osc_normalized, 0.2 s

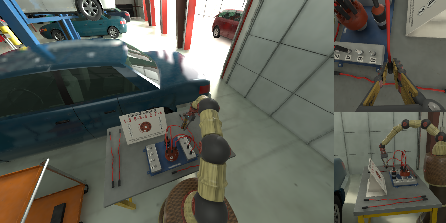R 638 -215 85, -15 38 -91, 98 15 -9, 16. Base. Camera 57 161 1014, 66 -22 -72, -32 -95 0

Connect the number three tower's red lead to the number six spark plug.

[-0.097, -0.060, 0.057, 0.124, 0.012, -0.002, 1.00, 0.000, 0.000, 0.000]
